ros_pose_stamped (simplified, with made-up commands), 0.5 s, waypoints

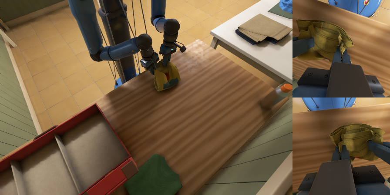R 308 -45 888, 9 16 -98, -3 99 16, 8. L 314 56 889, 8 -17 -98, -3 98 -17, 8. Base. Camera 755 -438 1574, -42 30 -86, 65 76 -5
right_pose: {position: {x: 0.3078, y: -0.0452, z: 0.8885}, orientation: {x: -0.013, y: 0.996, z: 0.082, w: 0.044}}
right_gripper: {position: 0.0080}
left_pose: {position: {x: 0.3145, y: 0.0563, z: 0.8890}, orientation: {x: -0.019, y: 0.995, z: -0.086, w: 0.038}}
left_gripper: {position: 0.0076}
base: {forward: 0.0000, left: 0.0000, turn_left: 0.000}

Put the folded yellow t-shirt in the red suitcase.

right_pose: {position: {x: 0.3546, y: -0.0523, z: 0.9603}, orientation: {x: 0.010, y: 0.975, z: 0.170, w: 0.140}}
right_gripper: {position: 0.0037}
left_pose: {position: {x: 0.3596, y: 0.0620, z: 0.9614}, orientation: {x: -0.043, y: 0.974, z: -0.175, w: 0.136}}
left_gripper: {position: 0.0039}
base: {forward: -0.0001, left: -0.0001, turn_left: 0.000}
